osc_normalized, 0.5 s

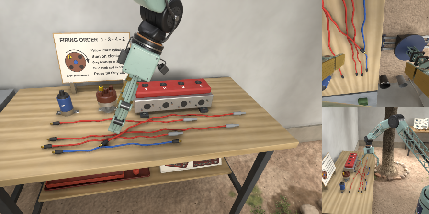R 654 -463 180, -11 42 -90, -98 11 17, 176. Base. Camera 149 -496 569, 80 -17 -58, -19 -98 3

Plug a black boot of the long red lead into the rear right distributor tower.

[0.141, 0.116, -0.057, 0.287, -0.130, 0.570, -1.00, 0.000, 0.000, 0.000]
